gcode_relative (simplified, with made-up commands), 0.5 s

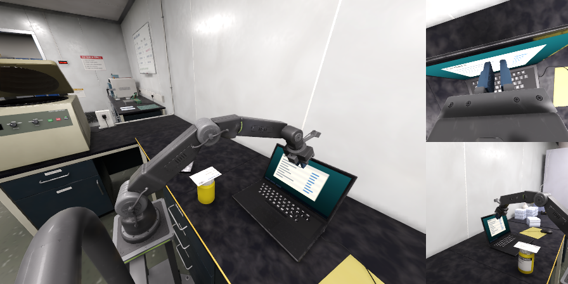R 663 -153 206, 56 -9 -82, 1 -99 11, 15. Camera 65 -420 567, 44 78 -44, 87 -49 0

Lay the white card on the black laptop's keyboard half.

G91 G1 X-90.2 Y49.9 Z14.1 A0.8 B8.8 C1.7 S54.6
